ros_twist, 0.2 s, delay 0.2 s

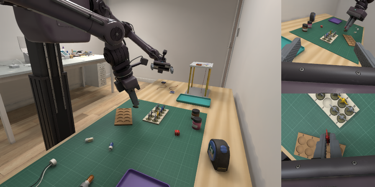R 479 -40 77, 20 31 -93, 78 -62 -4, 7. L 460 343 141, 39 -92 -7, -91 -40 15, 110. Camera 748 -544 326, -41 84 -35, 90 44 2

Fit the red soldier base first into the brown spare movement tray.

right_twist: {linear: {x: -0.021, y: -0.078, z: -0.074}, angular: {x: 0.01, y: 0.00, z: -0.37}}
right_gripper: {position: 0.006}
left_twist: {linear: {x: 0.000, y: 0.000, z: 0.000}, angular: {x: 0.00, y: 0.00, z: 0.00}}
left_gripper: {position: 0.110}
